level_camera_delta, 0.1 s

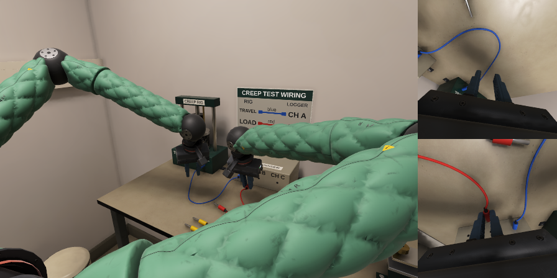R 124 447 768, 17 94 29, -86 -1 52, 13. L -77 406 799, -7 94 34, -98 0 -21, 29. Base. Camera 1388, -1 33 95, 100 4 0

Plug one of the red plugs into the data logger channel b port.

R518510522500503499487 L494497439500467500500 B500500500
